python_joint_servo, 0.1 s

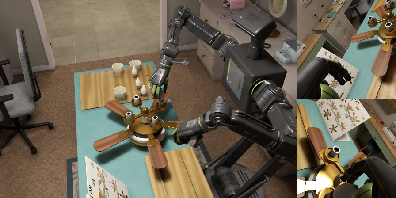R joints 123 44 -117 119 88 -45 38, 432 -89 274, 0 0 -100, 76 65 0, 41, tips 15 19 124, 24 74 125, 6 75 126, -10 40 66, -22 39 60. L joints 118 77 -92 102 107 -76 -7, 433 346 368, 0 -1 -100, -82 57 0, 49, tips 15 -15 124, 24 -78 125, 6 -79 126, -9 -40 66, -22 -39 60. Torso joints 460. Base. Camera 709 1088 1220, -14 -77 -63, -98 21 -4
right.servo_j([2.152, 0.768, -2.040, 2.078, 1.531, -0.791, 0.661])
right.gripper.move(0.041)
right.move_thumb(0.015, 0.019, 0.124)
right.move_index(0.024, 0.074, 0.125)
right.move_middle(0.006, 0.075, 0.126)
right.move_ring(-0.010, 0.040, 0.066)
right.move_little(-0.022, 0.039, 0.060)
left.servo_j([2.058, 1.340, -1.613, 1.778, 1.866, -1.332, -0.118])
left.gripper.move(0.049)
left.move_thumb(0.015, -0.015, 0.124)
left.move_index(0.024, -0.078, 0.125)
left.move_middle(0.006, -0.079, 0.126)
left.move_ring(-0.009, -0.040, 0.066)
left.move_little(-0.022, -0.039, 0.060)
torso.move(0.460)
base.move(0.000, 0.000, 0.000)

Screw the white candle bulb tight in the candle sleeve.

right.servo_j([2.047, 0.808, -1.948, 1.974, 1.823, -0.784, 0.074])
right.gripper.move(0.042)
right.move_thumb(0.015, 0.018, 0.124)
right.move_middle(0.006, 0.076, 0.125)
right.move_ring(-0.010, 0.040, 0.065)
left.move_thumb(0.015, -0.014, 0.124)
left.move_little(-0.021, -0.039, 0.059)
